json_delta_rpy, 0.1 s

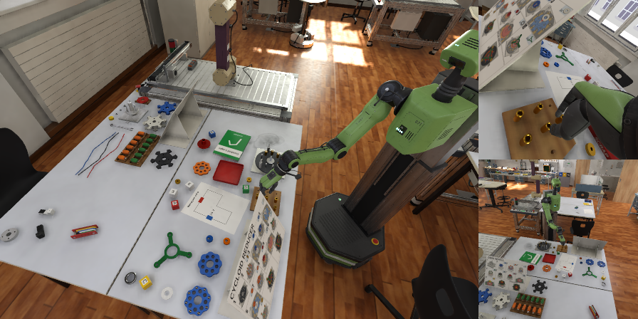R 660 -151 800, 0 0 -100, 100 1 0, 8, tips 15 30 124, 15 63 125, 6 44 74, -10 40 66. Base. Camera 1090 397 1789, -29 -61 -74, -92 40 3

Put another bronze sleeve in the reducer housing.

{"arm": {"position": {"x": 0.0, "y": 0.2, "z": -8.8}, "grip": 0.13}}
